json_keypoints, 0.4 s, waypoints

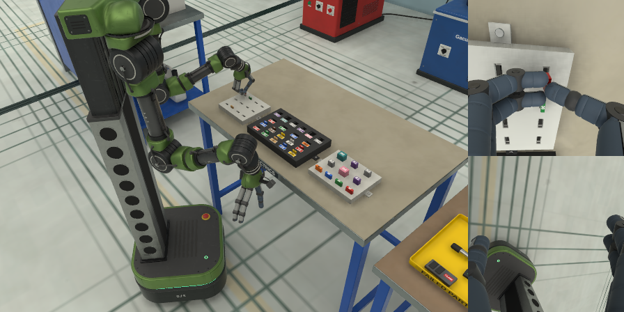R 379 -445 77, -14 -44 -89, -57 -70 44, 126, tips 0 -75 146, 12 74 147, -12 74 147. L 421 336 45, 6 4 -100, 83 55 7, 0, tips 0 8 128, 12 -7 130, -12 -7 130. Base. Camera 344 -1299 1080, 0 75 -66, 100 -6 -7
{"right": {"points": [396.2, -393.0, 183.3, 420.3, -394.2, 44.9, 337.6, -496.5, 108.5], "thumb": [0.0, -74.9, 145.6], "index": [11.5, 73.7, 146.7], "middle": [-11.5, 73.7, 146.7]}, "left": {"points": [413.9, 330.5, 164.3, 429.2, 341.1, 45.3, 412.5, 330.1, 43.9], "thumb": [0.0, 7.5, 128.4], "index": [11.5, -6.5, 130.4], "middle": [-11.5, -6.6, 129.8]}, "base": [0.0, 0.0, 0.000]}

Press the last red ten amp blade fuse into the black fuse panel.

{"right": {"index": [11.5, 73.6, 146.8], "middle": [-11.5, 73.6, 146.8]}, "left": {"points": [422.6, 165.4, 192.6, 449.9, 183.7, 76.8, 433.6, 172.8, 72.9], "thumb": [0.0, 5.7, 127.4], "index": [11.5, -4.9, 129.4], "middle": [-11.5, -5.9, 129.4]}, "base": [0.0, 0.1, 0.000]}
